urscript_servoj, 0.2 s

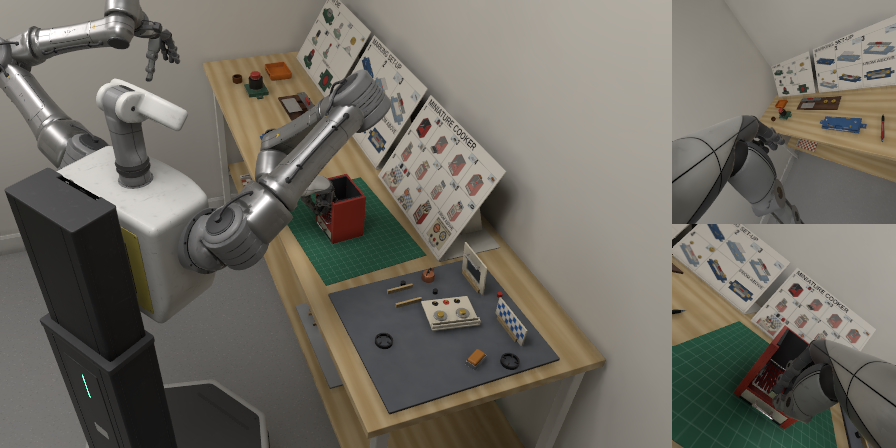R joints 116 36 -114 121 -117 81 -39, 531 -108 84, 16 -8 -98, 88 -45 18, 0, tips 17 43 134, 25 58 135, 7 58 135, -11 47 60. L joints 67 102 -24 137 94 -96 74, 465 381 378, 0 0 -100, -95 -32 0, 104, tips 9 10 133, 25 -112 135, 6 -113 135, -11 -113 131. Torso joints 623. Base. Camera -575 -926 1148, 64 44 -63, 59 -81 3
servoj([2.0160, 0.6364, -1.9906, 2.1196, -2.0436, 1.4079, -0.6893]) # right
rq_move(255) # right
set_thumb([0.017, 0.043, 0.134]) # right
set_index([0.025, 0.058, 0.135]) # right
set_middle([0.007, 0.058, 0.135]) # right
set_ring([-0.011, 0.047, 0.060]) # right
servoj([1.1648, 1.7786, -0.4222, 2.3837, 1.6477, -1.6784, 1.2966]) # left
rq_move(0) # left
set_thumb([0.009, 0.010, 0.133]) # left
set_index([0.025, -0.112, 0.135]) # left
set_middle([0.006, -0.113, 0.135]) # left
set_ring([-0.011, -0.113, 0.131]) # left
set_torso([0.623])
set_base([0.000, 0.000, 0.0000])

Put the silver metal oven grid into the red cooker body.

servoj([2.0120, 0.6598, -2.0027, 2.0983, -2.0577, 1.3861, -0.7227]) # right
set_thumb([0.016, 0.057, 0.129]) # right
set_index([0.024, 0.049, 0.131]) # right
set_middle([0.006, 0.052, 0.131]) # right
set_base([0.000, 0.000, 0.0003])
